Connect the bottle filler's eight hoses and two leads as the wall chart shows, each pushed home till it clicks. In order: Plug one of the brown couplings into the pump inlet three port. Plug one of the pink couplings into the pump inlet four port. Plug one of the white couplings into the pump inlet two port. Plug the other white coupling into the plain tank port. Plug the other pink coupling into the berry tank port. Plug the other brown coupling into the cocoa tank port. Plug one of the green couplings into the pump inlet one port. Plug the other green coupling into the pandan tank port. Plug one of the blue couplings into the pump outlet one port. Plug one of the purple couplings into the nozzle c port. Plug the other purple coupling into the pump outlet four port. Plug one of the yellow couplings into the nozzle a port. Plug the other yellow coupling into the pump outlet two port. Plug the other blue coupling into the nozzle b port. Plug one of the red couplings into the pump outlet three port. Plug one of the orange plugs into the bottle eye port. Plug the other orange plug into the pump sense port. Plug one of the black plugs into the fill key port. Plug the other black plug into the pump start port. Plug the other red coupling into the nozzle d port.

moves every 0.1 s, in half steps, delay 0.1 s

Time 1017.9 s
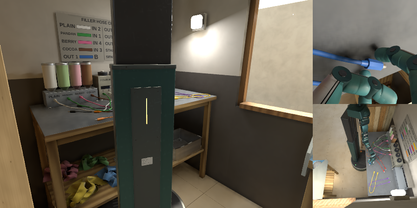C515 R512574534542591501591458502035t500529606i521512652m480512652e475500476

Ri479488491m521488489
Ri477487486m523487486
Ri478487484m522487484
Ri478487484m522487484
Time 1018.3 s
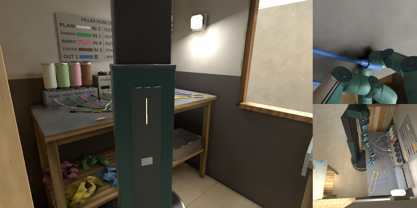C515 R513574534542591501591458502022t500529606i513508650m488507649e475501476

Ri478487484
hold
hold
hold
R500474500500500498500
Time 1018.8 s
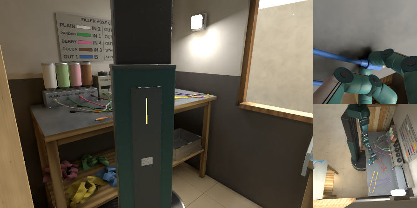C515 R512574534542591501591458502022t500529606i513507650m488507649e475501476

R498448500500498496500
R496440502500482496500
R494446504500462496500
R494466508500448496500
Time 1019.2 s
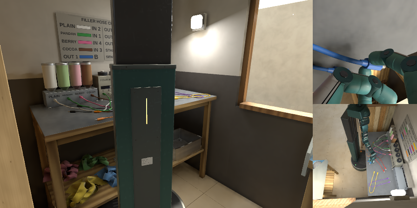C515 R512565534544590503590456507022t500529606i513507650m488507649e474501474

R496488510500442498500
R496498510498440500500
R498498510498440500500
R498496510500440500500
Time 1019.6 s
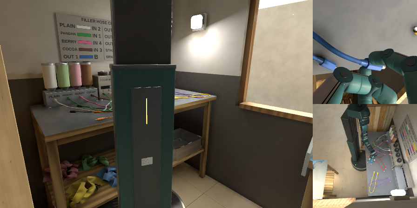C515 R511560536540589522578455542022t500529606i513508650m488507649e473501472

R498496512500440500500
R498498512500440500500
R497498514500440500500
R495496522500440500500
